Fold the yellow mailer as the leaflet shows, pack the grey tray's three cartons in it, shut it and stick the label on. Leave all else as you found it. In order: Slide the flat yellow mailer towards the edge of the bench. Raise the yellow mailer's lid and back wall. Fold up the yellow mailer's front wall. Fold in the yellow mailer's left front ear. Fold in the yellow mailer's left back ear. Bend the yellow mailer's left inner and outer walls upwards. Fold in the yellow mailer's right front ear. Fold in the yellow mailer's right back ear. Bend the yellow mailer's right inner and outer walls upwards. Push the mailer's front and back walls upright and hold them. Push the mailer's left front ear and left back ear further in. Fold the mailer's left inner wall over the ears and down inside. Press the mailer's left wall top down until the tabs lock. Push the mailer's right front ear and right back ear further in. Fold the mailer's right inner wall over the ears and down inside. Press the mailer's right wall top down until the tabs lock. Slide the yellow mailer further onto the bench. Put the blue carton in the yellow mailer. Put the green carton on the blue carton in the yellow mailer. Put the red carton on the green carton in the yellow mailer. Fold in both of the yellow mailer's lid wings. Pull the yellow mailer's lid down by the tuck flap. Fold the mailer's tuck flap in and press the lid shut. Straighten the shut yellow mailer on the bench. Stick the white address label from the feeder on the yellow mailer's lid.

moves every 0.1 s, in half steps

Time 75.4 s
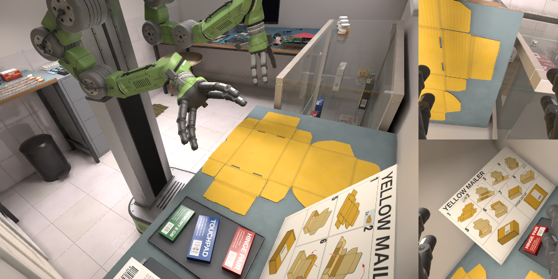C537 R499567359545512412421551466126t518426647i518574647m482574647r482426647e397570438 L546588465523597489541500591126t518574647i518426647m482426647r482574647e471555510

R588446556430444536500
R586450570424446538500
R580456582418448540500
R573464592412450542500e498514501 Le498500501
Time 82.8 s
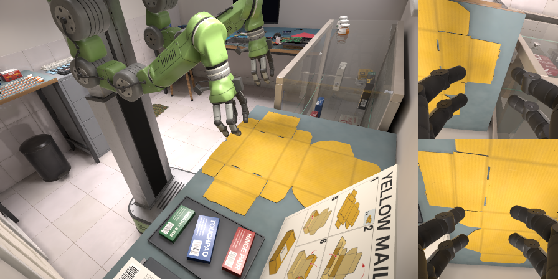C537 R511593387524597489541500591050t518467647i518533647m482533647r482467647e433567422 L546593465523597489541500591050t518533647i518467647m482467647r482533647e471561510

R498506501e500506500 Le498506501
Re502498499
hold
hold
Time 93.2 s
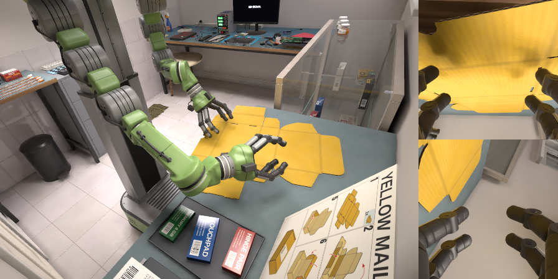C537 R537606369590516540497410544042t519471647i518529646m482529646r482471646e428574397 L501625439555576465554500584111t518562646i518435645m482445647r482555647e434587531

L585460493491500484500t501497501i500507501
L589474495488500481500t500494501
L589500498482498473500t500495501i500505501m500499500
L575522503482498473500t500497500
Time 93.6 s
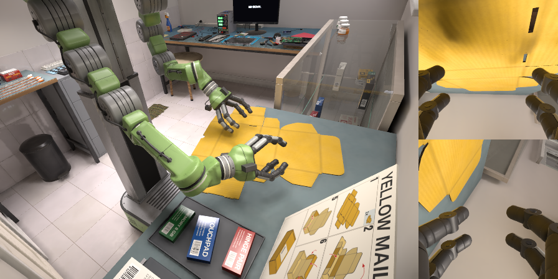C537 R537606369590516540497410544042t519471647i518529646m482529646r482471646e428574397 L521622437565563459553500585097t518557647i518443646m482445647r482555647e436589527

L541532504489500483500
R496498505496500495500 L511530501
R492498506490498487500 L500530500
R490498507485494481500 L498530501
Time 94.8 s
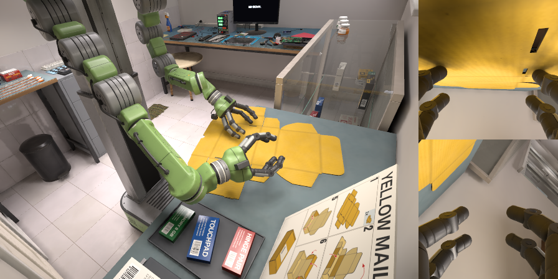C537 R534605372590501544472424559042t519471647i518529646m482529646r482471646e433563391 L524628437569558456553502585096t517557646i518446646m482444647r482555647e436592527

R502502499500500500500 Lt503496501
hold
R500504490502500503500e488518507 L501528502504504502500i500496501
R494502479503502508500e475544514 L502522496504508502500t503496501
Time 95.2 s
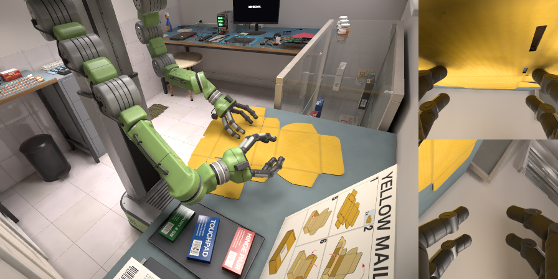C537 R533605370590502544473423558042t519471647i518529646m482529646r482471646e432565391 L524628437568558455555501583095t518557647i518446647m482444647r482555647e436592527

R488500474504504509500 L501520489504512502500
R486498475504504509500 L499522483503516500500t502495501
R486500475504504509500 L500522480503520500500i500493500
R488500474504504509500 L499522478501520502500i500491500
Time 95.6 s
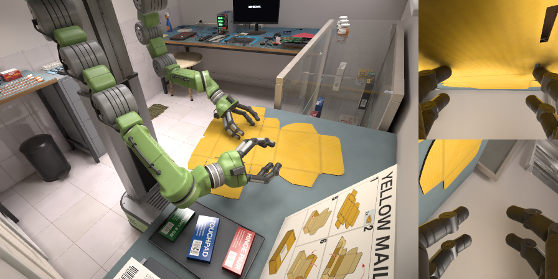C537 R530605365591507542480420557042t519471647i518529646m482529646r482471646e427571393 L524628433562558448564500576092t520559647i518451647m482444647r482555647e437592526

R487502473506504511500 L499522478501518502500t500494500i500488499
R487500473506504511500 L497522480503516500500i500487499
R487500473504504509500 L495522484503514500500t500492501i500487498
R486500475506504508500 L494520489503512500500t499491501i500486498
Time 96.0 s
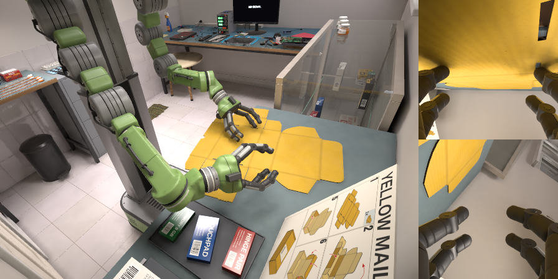C537 R528605359591512539488417554042t519471647i518529646m482529646r482471646e425572391 L525628430557558442571501571095t520559646i518448647m482444647r482555647e438592524

R486500475506504508500 L492496496t499491501i500487498
R485500477504504509500 L488466497t499490501i500487498
R483498475504504509500 L469450506504494505500t499492501i500495499
R480496477504504509500 L445458524510478513500t499499500i500501500m500501500r500499500
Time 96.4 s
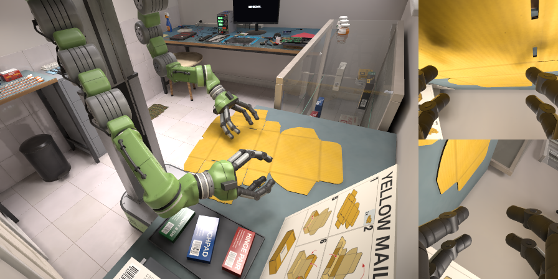C537 R525606353591516537495414551042t519471647i518529646m482529646r482471646e423572390 L520622430556562446569501572098t519549647i518435646m482444647r482555647e437590525

R483494481504504509500 L430472533515470516500t499497500i500510501m500506500r500493500
R484494482504506509500 L428480535515470516500t500494500i500514501m500511500r500489500
R486496478504506509500 L429494532512478516500i500514501m500511500r500489500
R486500478503504510500 L428508528511490514500i500513501m500511500r500489500
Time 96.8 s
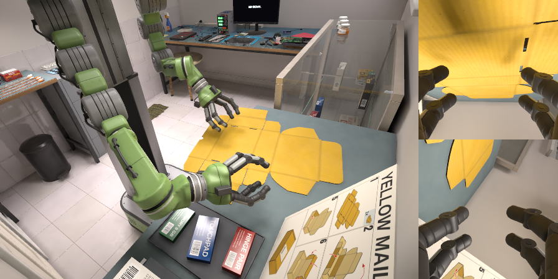C537 R521605348591521534503412548042t519471647i518529646m482529646r482471646e422571388 L505619438557573462555500584079t519544647i518449647m482455647r482545647e435586529

R489498486503502508500 L427516523510498513500i500512500m500511500r500488500
R495498496 L429520522508500514500t500498500i500511500m500511500r500489500
L449514516506500511500t500495500i500511500m500505500r500495500
Lt500493500i500505500m500505500r500497500
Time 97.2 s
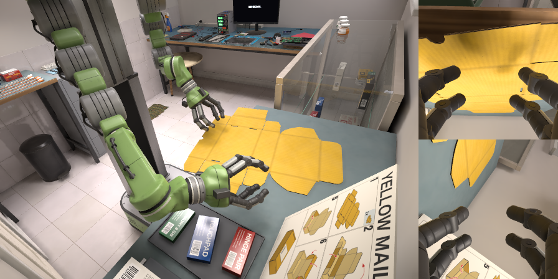C537 R521605347591523534505412547042t519471647i518529646m482529646r482471646e421570387 L493623441552579466555500584062t519540647i518462647m482465647r482535647e433585534

L495502504t500496500i500505500
Lt500495500i500504500
Lt500497499i500505499m500504499r500495499
Lt500490498i500514497m500514497r500486497
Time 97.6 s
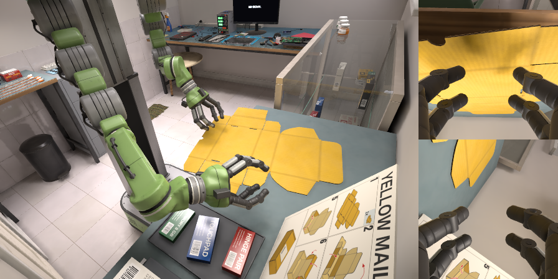C537 R521605347591523534505412547042t519471647i518529646m482529646r482471646e421570387 L493623441551579466555500584051t519534647i518467647m482468646r482532646e433585534

R498496504 Lt500498500i500501500m500499500r500500499
R498494507 Lr500504501
R498496507 Lm500493501
Lt500501500
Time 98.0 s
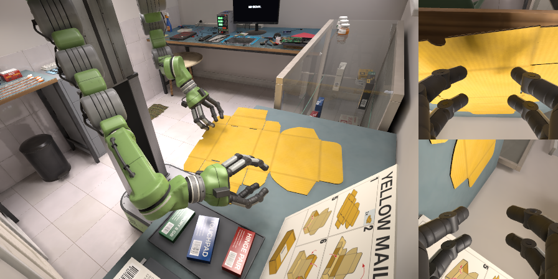C537 R521605348591523534505412547042t519471647i518529646m482529646r482471646e421571388 L493623441551579466555500584049t519533647i518468647m482467646r482533647e433585534

Lm500499500r500501500
hold
R498500507495500504500t500497500i500503500m500503500r500497500 L497498502501498502500
R498508527478502517500t500496500i500504500m500504500r500496500 L486500511504496509500
R496518548459506529500i500504500m500504500r500496500 L475502517509492518500
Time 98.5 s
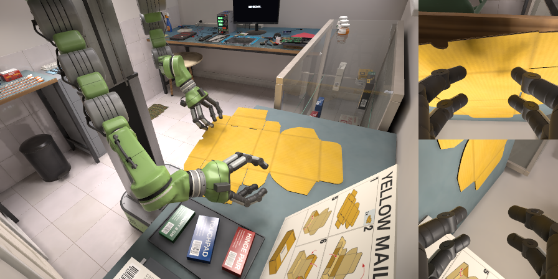C537 R520607350589534530513418556047t519468647i518531646m482531646r482469646e420575391 L491623442548582469553500585049t519533647i518467647m482467647r482533647e434584533

R496520561451508535500 L471502522513490523500
R496520561450508536500 L470502523513490523500
R498522560450506536500 L470504523514490525500
R498526557448506537500 L470506520514490525500
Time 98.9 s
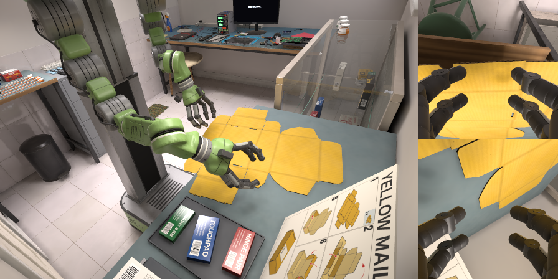C537 R519613362577564507534450580050t519467647i518533646m482533646r482467646e417586409 L484624447535592481546501589049t519533647i518467647m482467647r482533647e435581530

R499528554448508537500 L472504519514490525500
R498530550451508535500 L470506520512490526500
R497536535468504524500 L473510521511490524500
R499542518486502511500 L478522517510492520500
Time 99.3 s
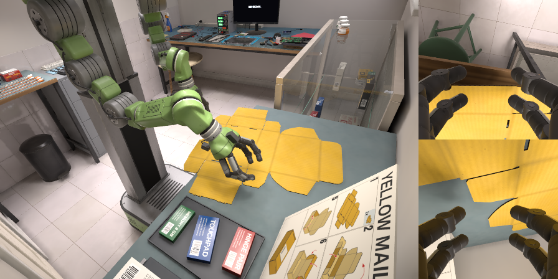C537 R519621370562577484545483588050t519467647i518533646m482533646r482467646e417590421 L478627451520598491539501592049t519533647i518467647m482467647r482533647e436578527

R499546506 L486546508507494512500
R497546502498500501500 L494564502
R492530503 L506548498
R485510507 L515516496500502500500
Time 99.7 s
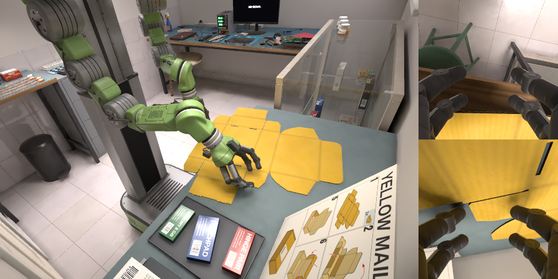C537 R518628371561577483545484588050t518467647i518533646m482533646r482467646e416592423 L478637451516599494538500593049t519533647i518467647m482467647r482533647e436580526

R475500507500506500500 L517500502500508500500
R467500503500514500500 L515498513499512498500
R464500500502516499500t500499500 L515498516499516498500
R464500500502518499500 L515498516500518500500
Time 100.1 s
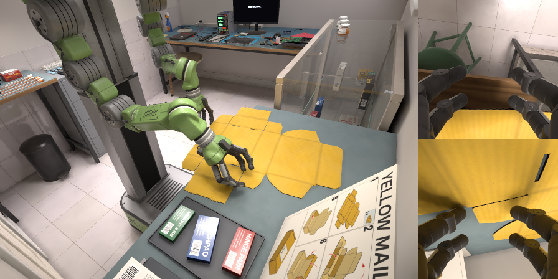C537 R512628371560577477553483583049t518468647i518533646m482533646r482467646e411594426 L481637453515599492546500589049t519533647i518467647m482467647r482533647e436580526

R466500498500518500500 L514498515500516500500
R470502500500516500500t500498500 L515500513500514500500
R476500501500512500500 L511500511500512500500
R481500502500508500500 L508500507500510500500
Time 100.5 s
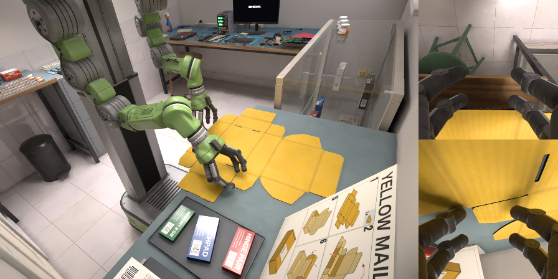C537 R506628371557577471561484577049t518468646i518533646m482533646r482467646e406596429 L484637456514599490555500583049t519533647i518467647m482467647r482533647e436581527

R488500501 L502498503
R496496501t501498500 L500494503
R502474499 L492472503499498498500
R509450496502498499500 L487450503499496498500
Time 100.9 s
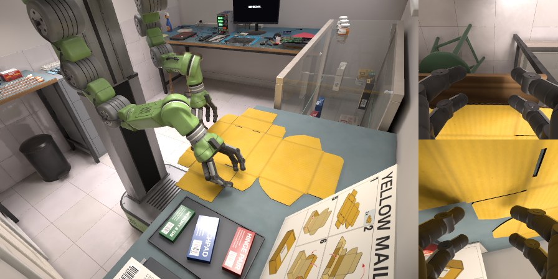C537 R506625371557577471562483577051t519466646i518533646m482533646r482467646e406596429 L484633456514598490556500583049t519533647i518467647m482467647r482533647e435580528

R513442487508494494500t500500501 L494444495496496491500
R514452479516492488500t500502500i500497500m500497500r500503500e514488482 L507450480489498483500e498504504
R517462469524488479500t500505500i500496500m500496500r500504500e516490458 L519468463483500471500e500506500
R519474463532486473500i500495499m500495499r500505499 L528486451475500461500
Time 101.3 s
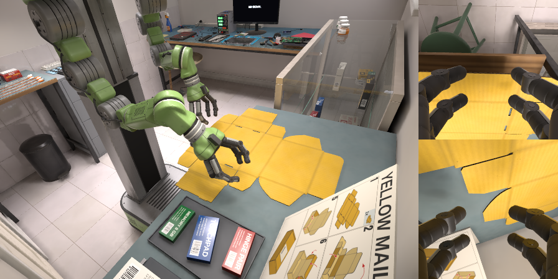C537 R510615366567573485553466578046t519469647i518530646m482530646r482470646e410593423 L487624450530594481554499584049t519533647i518467647m482467647r482533647e435580529

R520476460534486469500t500513497i500482496m500482496r500518496 L533494444470500455500
R518478458536486468500t500503500i500496500m500496500r500504500 L531494448470500455500
R518478458536486468500t500499500i500503501m500503501r500497501 L518494468480502470500
R518478461536486468500
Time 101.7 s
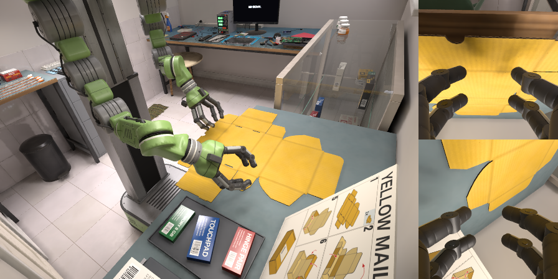C537 R515611358582556510535437569037t519473646i518525646m482525646r482475646e413589410 L493623441551579467555500584049t519533647i518467647m482467647r482533647e434584533

R519480463536486468500 L500500500
R521480461534486469500
R521480461534486469500 L498500501
R519480463533488470500
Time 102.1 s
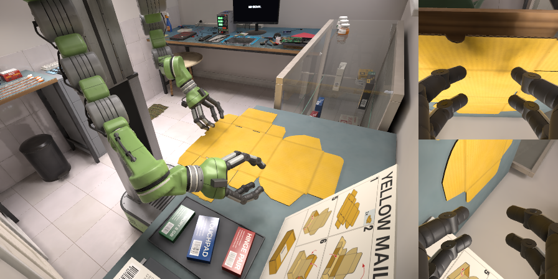C537 R519606349590530531511415552041t519471646i518529646m482529646r482471646e418579395 L493623441551579466555500584049t519533647i518467647m482467647r482533647e434585534

R510486477521494481500
Re510474480 Le502512496
hold
hold
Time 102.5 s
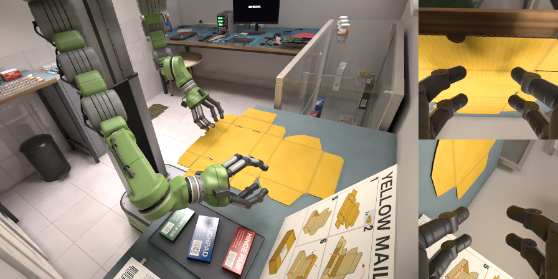C537 R520605347591523534505412547042t519471646i518529646m482529646r482471646e421572388 L493623441551579466555500584049t519533647i518467647m482467647r482533647e434586534

R498496504
R500498503500500500500
L501510502
R500498503 L502528503
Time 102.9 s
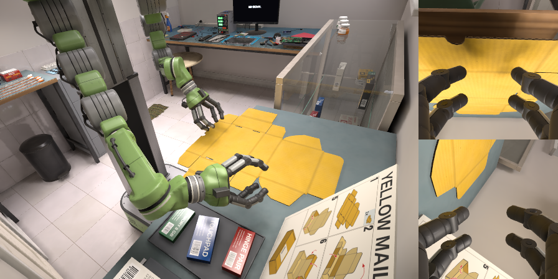C537 R520605347591523534505412547042t519471646i518529646m482529646r482471646e421571388 L493624441551579466555500584049t519533647i518467647m482467647r482533647e434586534

L502540506
L499538506
L500534503
L500534503500502500500
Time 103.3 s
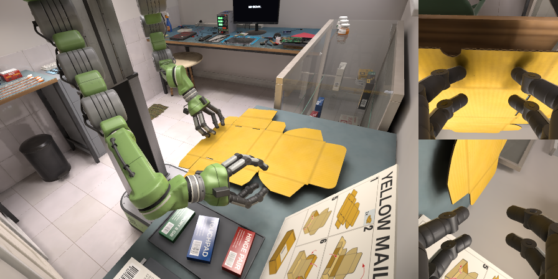C537 R520605348591524534505412547042t519471646i518529646m482529646r482471646e421572388 L493633441551579466555500584050t519533647i518467647m482467647r482533647e433588534

R497498502500502500500 L503532500
L504532499
L504524499
L501512502
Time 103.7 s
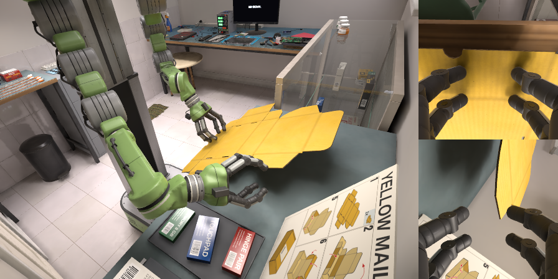C537 R520605347591524533506412547042t519471646i518529646m482529646r482471646e420573389 L494638441551579466555500583049t519533647i518467647m482467647r482533647e433589534

Li500499500
hold
hold
R522498539502498496500
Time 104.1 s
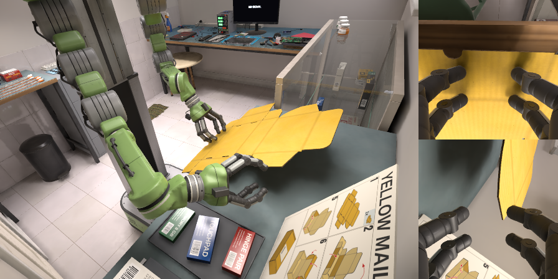C537 R521605348591523533505412547042t519471646i518529646m482529646r482471646e420573389 L494639441551579466555500583050t519533647i518467647m482467647r482533647e433589534

R546500573504496492500
R554502587504494489500
R549498581504496489500
R541498567
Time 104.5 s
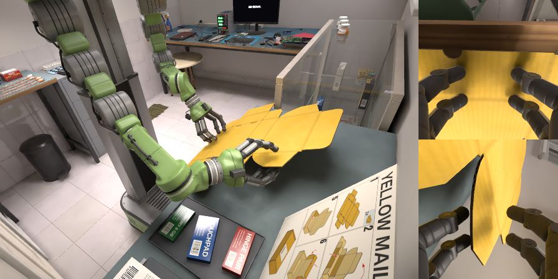C537 R532605365591516537498410544042t519471646i518529646m482529646r482471646e423578397 L494639441551579466555500583050t519533647i518466647m482467647r482533647e433589534

R530498550 L498496501t500503500i500497500m500497500r500502500
R515498529 L497478502t500510500i500491500m500491500r500508500
L495458504t500518499i500483499m500486500r500514500
R500498503 L500446500t500518500i500478499m500483500r500517500
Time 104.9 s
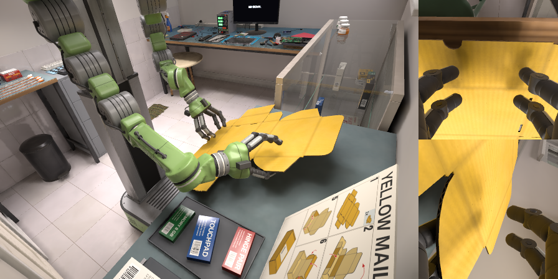C537 R535605370592516537498410544042t519471646i518529646m482529646r482471646e424580401 L494633441551579466556500583074t519546646i518456646m482458647r482542647e433589534

L512444499499500498500t500514500i500484500m500484500r500516500
L538446496495500494500i500492500
L565452493493500488500
Rr500501500 L581458491492500486500
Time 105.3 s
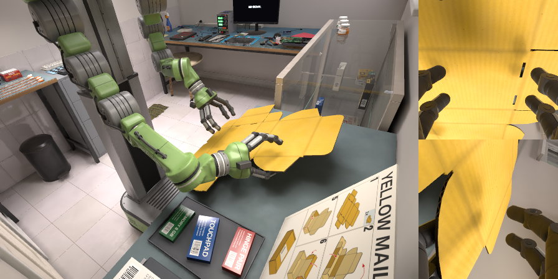C537 R535605370592516537498410544042t519471646i518529646m482529646r482471646e424580401 L504622440555575463556500583095t519556647i518444646m482445647r482555647e434587532

L587468492489498483500
L590492496485498477500
L586518500481500472500
L554530501487500480500
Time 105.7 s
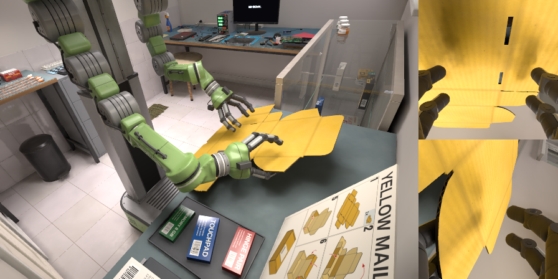C537 R535605370592516537498410544042t519471646i518529646m482529646r482471647e424580401 L522622438566561456555500583096t519556647i518444646m482445647r482555647e435590528

R498496504499498498500 L518532501
R494496505493496490500 L501530502498500497500
R490496507485494481500 L498532501
R489496509481494479500 L498540501
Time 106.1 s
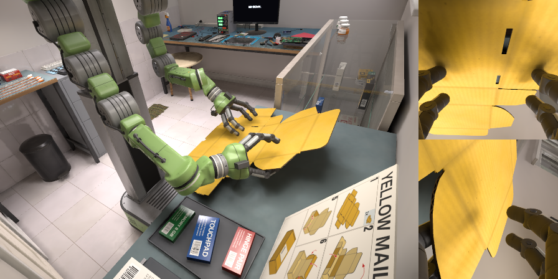C537 R534605371592510539489414550044t519469646i518529646m482529646r482471647e424580400 L524626438568558455555501583096t518557646i518445646m482445647r482555647e435592528

R492492509480494477500 L498544504
R493494508482494476500t499504499i500496499m500496499r500505499 L499538506i500499501
R493494508484494479500t500508499i500489498m500489498r500511498 L496530505t501498500
R496494505490496487500t500513497i500483495m500483495r500517495e506484491 L495524506i500498501
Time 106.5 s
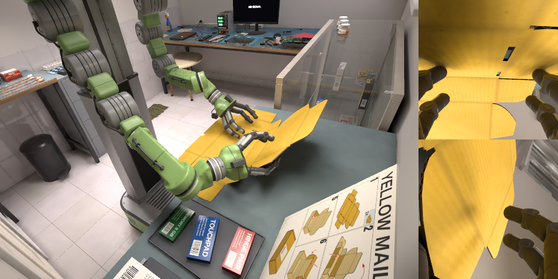C537 R532604372591501542474424559035t519472646i518523645m482523645r482476646e424580399 L524628437568557454555501583096t518558646i518446646m482445647r482555647e435593528

Rt500510498i500487497m500487497r500513497
Rt500507499i500493499m500493499r500508499
Ri500500501m500500501r500501501 Lt502497501
R498498504494496499500t500500501i500503502m500503502r500498502
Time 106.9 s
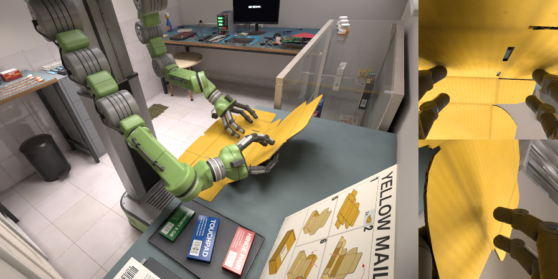C537 R532604372591501542473424559018t519480645i518514643m482514643r482484645e425578399 L524628437568557454555501583096t518557646i518445647m482445647r482555647e435592528

R484486515470480497500i500504502m500504502 Lt502496501i500497501
R468476527446462496500i500504502m500504502r500498501
R460470533434452495500t500500501r500499500
R458472537430450498500i500503501m500503501r500499500 Lt502496500i500497500
